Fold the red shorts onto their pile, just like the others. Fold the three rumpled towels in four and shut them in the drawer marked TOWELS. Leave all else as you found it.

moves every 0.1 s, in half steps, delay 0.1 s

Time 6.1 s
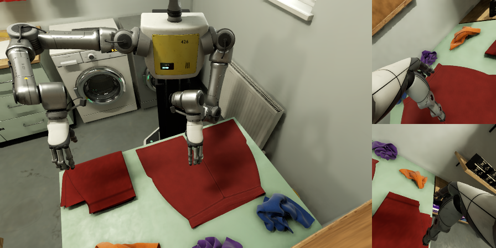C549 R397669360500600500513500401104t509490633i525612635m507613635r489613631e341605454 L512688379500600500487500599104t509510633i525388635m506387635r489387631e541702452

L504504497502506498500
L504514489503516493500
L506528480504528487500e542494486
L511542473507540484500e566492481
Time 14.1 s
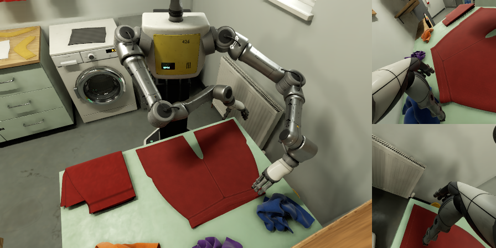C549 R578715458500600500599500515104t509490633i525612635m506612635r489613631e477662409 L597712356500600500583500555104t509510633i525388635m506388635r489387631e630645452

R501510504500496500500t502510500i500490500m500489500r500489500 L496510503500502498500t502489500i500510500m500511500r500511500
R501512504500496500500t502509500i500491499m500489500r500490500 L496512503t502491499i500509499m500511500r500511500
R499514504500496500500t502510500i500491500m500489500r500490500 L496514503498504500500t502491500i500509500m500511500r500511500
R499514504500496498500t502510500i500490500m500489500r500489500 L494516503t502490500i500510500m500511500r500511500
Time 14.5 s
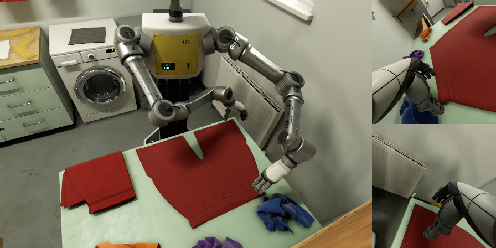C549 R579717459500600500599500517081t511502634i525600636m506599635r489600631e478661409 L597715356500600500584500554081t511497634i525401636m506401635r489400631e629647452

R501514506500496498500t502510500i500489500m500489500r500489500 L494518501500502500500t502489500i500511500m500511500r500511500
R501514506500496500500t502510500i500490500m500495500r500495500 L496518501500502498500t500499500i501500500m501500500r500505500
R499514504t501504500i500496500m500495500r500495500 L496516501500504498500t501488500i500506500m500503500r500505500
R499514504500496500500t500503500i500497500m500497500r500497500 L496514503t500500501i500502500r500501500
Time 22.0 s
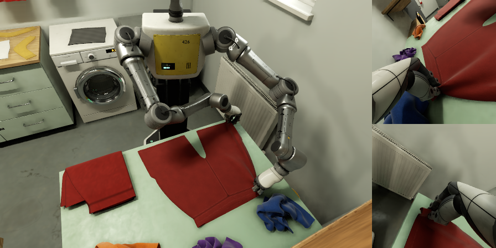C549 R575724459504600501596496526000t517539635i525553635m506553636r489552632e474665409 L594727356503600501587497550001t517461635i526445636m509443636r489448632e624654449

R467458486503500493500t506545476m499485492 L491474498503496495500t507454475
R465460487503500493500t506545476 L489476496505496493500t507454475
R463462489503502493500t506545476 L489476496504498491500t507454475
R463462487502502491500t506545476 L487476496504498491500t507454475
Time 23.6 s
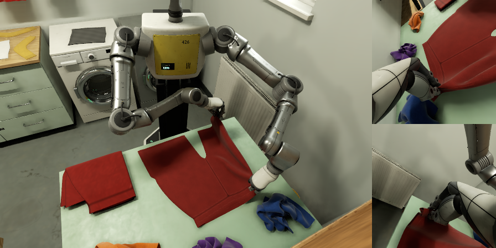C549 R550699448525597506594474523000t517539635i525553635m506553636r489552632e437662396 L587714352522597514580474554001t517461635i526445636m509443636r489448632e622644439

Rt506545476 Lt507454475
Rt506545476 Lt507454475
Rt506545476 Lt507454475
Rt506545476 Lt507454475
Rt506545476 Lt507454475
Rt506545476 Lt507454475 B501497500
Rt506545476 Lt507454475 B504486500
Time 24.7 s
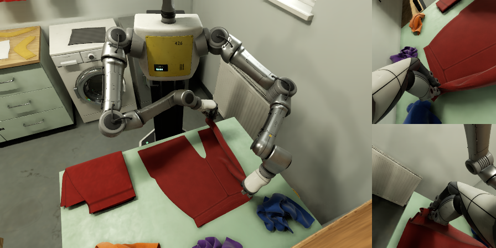C549 R538699442525597506594474523000t517539635i525553635m506553636r489552632e426662391 L575714347522597514580474554001t517461635i526445636m509443636r489448632e612644435

Rt506545476 Lt507454475 B517444501
Rt506545476 Lt507454475 B516449501
Rt506545476 Lt507454475 B513458500
Rt506545476 Lt507454475 B509471500
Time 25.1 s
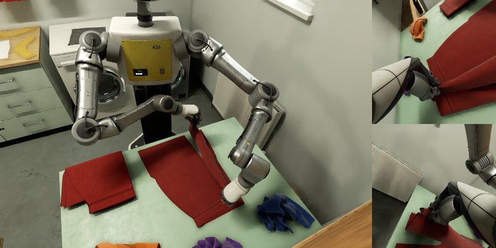C549 R516699432525597506594474523000t517539635i525553635m506553636r489552632e406662381 L554714337522596514580474554001t517461635i526445636m509443636r489448632e591644426

Rt506545476 Lt507454475 B504486500
Rt506545476 Lt507454475
Rt506545476 L507498505t507454475
Rt506545476 Lt507454475
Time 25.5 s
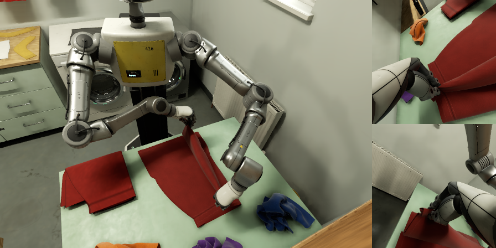C549 R511699430525597506594474523000t517539635i525553635m506553636r489552632e399662378 L548714335522596515580473554001t517461635i526445636m509443636r489448632e584644422

Rt506545476 Lt507454475
Rt506545476 Lt507454475
Rt506545476 Lt507454475
Rt506545476 Lt507454475
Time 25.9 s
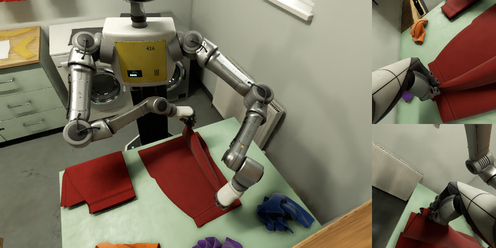C549 R511699430525597506594474523000t517539635i525553635m506553636r489552632e399662378 L549714335522597514580474554001t517461635i526445636m509443636r489448632e583644422

Rt506545476 Lt507454475
Rt506545476 Lt507454475
Rt506545476 Lt507454475
Rt506545476 Lt507454475
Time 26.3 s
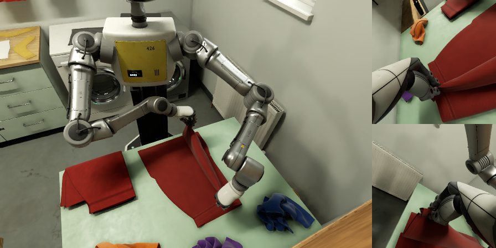C549 R512699430525597506594474523000t517539635i525553635m506553636r489552632e399662378 L549714335522597514580474554001t517461635i526445636m509443636r489448632e584644422

R496490503t506545476 L496492503t507454475
R498474502498500502500t506545476 L496484503502500498500t507454475
R496454501499500504500t506545476 L496474501503500495500t507454475
R491436498499500506500t506545476 L496464499503500495500t507454475
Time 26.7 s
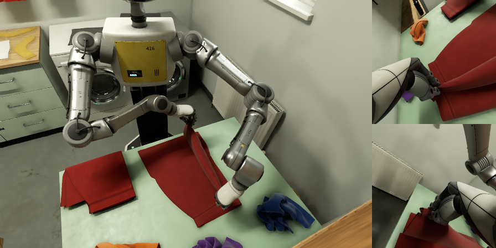C549 R511696430524597506594475523000t517539635i525553635m506553636r489552632e399660377 L549713335523596515580473554001t517461635i526445636m509443636r489448632e584643422

R487430494499500506500t506545476 L494460499503502493500t507454475
R483434495497500507500t506545476 L492464500505502493500t507454475
R478450494497500507500t506545476 L490472500507500493500t507454475
R473472489498500502500t506545475 L489484498507500493500t507454475
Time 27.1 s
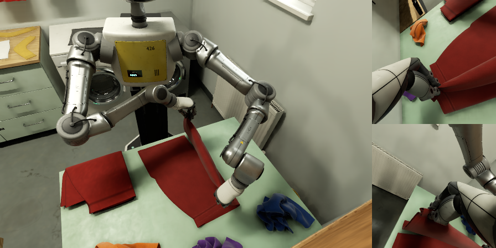C549 R509684429520598505595479523000t517539635i525553635m506553636r489552632e402647372 L549706335526595517579469553001t517461635i526445636m509443636r489448632e583640420

R467494486501500496500t506545475 L487496494504500491500t507454475
R456510482504500489500t506545476 L482504493504500491500t507454475
R443520481505498485500t506545476 L476508492506500491500t507454475
R436528476505498485500t506545476 L476510492506500491500t507454475
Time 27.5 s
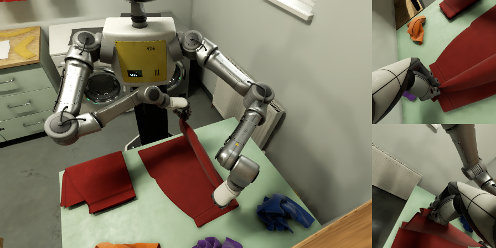C549 R503682426522597506594477523000t517539635i525553635m506553636r489552632e393646371 L547705334531593521577462551001t517461635i526445636m509443636r489448632e580639416

R432534475503498485500t506545475 L476514490506500491500t507454475
R431540473503498485500t506545475 L476518490504500491500t507454475
R434542474503498485500t506545475 L476520490504500491500t507454475
R438542475505498485500t506545475 L476518490504502491500t507454475
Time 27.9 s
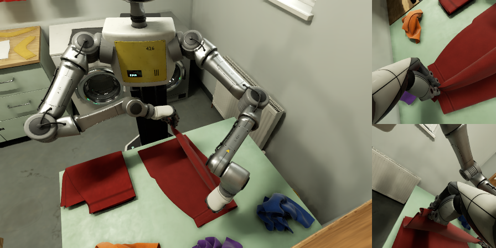C549 R488690420534593509590464524000t517539635i526553635m506553636r489552632e369653377 L542709331538589525574454549001t517461635i526446636m509443636r489448632e574640411

R443542479505498485500t506545475 L478520490506500489500t507454475
R447544480507498482500t506545475 L478520492506500489500t507454475
R451546481506496480500t506545475 L480520492506500489500t507454475
R453548481506496478500t506545475 L482520493506502489500t507454475
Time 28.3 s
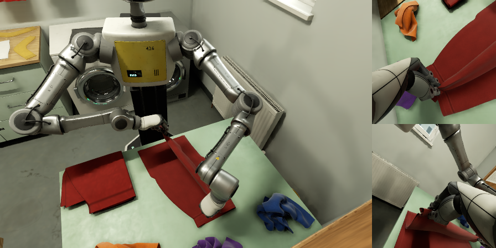C549 R477699415546588513585452524000t517539635i526553636m506553636r489552632e350655386 L537714330544585530570447547001t517461635i526446636m509443636r489448632e567642405

R456552482506498478500t506545475 L484522493506502489500t507454475
R458556482508498478500t506545475 L483524495506500489500t507454475
R460556483508496480500t506545476 L482524493506500489500t507454475
R465554487507496482500t506545476 L485524495506500489500t507454475
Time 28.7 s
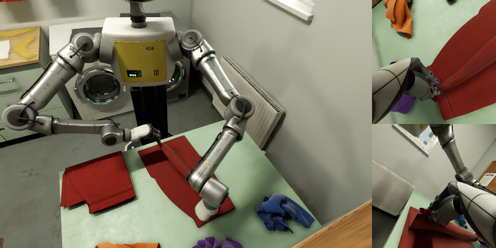C549 R469710411559579518575438523000t517539635i526554636m506554637r489552632e341654392 L534719328551579534566439544001t516461635i526446636m509444636r489448632e559644400

R471548489505498485500t506545476 L489522494506500491500t507454475
R480538494504498487500t506545476 L491516498504500491500t507454475
R487526496502498491500t506545476 L494508501t507454475
Rt506545476 L498502502t507454475
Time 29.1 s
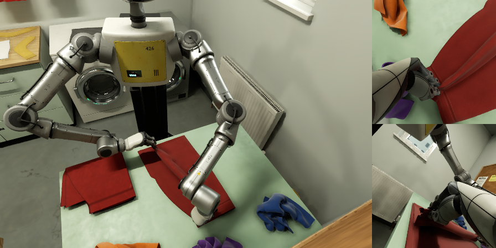C549 R464719408567571522568430522000t517539635i526554636m506554637r489552632e341655392 L532723327556574537562433541001t516461635i526446636m509444636r489448632e550646396

R498502502t506544476i492474486 Lt507454475
Rt506544476 Lt507454475
Rt506545476 Lt507454475
Rt506545476 Lt507454475
Rt506545476 Lt507454475
Rt506545476 L500498502t507454475
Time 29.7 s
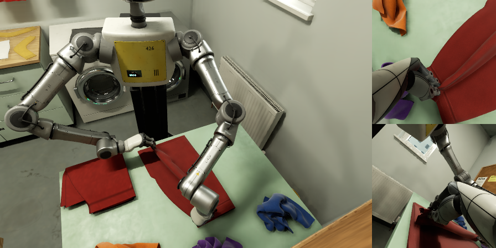C549 R463720408567571523567429522000t517540635i526554636m506554637r489552632e341655392 L532723327556574537562433542001t516461635i526446636m509444636r489448632e550646396

R498500502t506545475 L498500502502500498500t507454475
R494502501500500498500t506545475 L494502501t507454475
R487506498502500498500t506545475 L491504498503502495500t507454475
R479512498502500498500t506545476 L487508496505502493500t507454475
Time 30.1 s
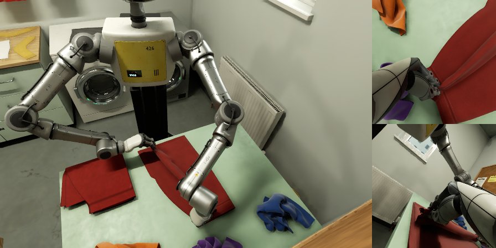C549 R462720408568570523566429523000t517540635i526554636m506554637r489552632e341655392 L531724326556574537561432541001t516461635i526446636m509444636r489448632e548647396

R477514496501500496500t506545475 L483510495505500493500t507454475
R475514497501500496500t506545475 L482508493504500491500t507454475
R477512498501500496500t506545475 L485506495504500491500t507454475
R484510499t506545475 L489506498t507454475
